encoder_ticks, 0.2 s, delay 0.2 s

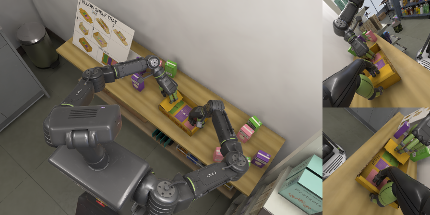R joints 66 32 -83 74 90 -63 -46, 503 -138 823, -7 -25 -97, 10 96 -25, 31, tips 15 24 124, 24 70 125, 6 69 126, -10 40 66, -21 40 60. L joints 67 21 -78 54 113 -69 -81, 539 61 864, -1 -9 -100, 20 98 -9, 36, tips 15 -21 124, 24 -73 126, 6 -71 124, -10 -40 66, -21 -39 60. Torso joints 459. Base. Camera -87 -312 2116, 39 26 -88, 53 -85 -1
2794,2414,1101,2891,3069,1326,1523,31,15,24,124,24,70,125,6,69,126,-10,40,66,-21,40,60,2815,2290,1160,2665,3336,1268,1127,36,15,-21,124,24,-73,126,6,-71,124,-10,-40,66,-21,-39,60,459,0,0,2048

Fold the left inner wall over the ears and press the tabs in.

2791,2411,1098,2885,3067,1327,1521,35,15,24,124,25,76,126,7,73,127,-10,40,66,-21,40,60,2888,2218,1035,2685,3163,1255,1280,23,16,-31,123,23,-67,124,6,-67,124,-10,-40,63,-21,-39,57,459,0,0,2048
